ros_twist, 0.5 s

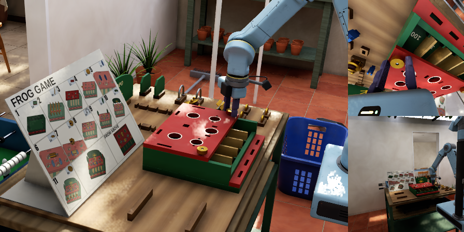R 456 66 110, 0 0 -100, -70 72 0, 36. Camera 147 1438 730, 31 -85 -42, -93 -36 5

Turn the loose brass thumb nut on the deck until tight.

twist: {linear: {x: -0.003, y: -0.022, z: 0.000}, angular: {x: -0.01, y: 0.00, z: 1.54}}
gripper: {position: 0.000}
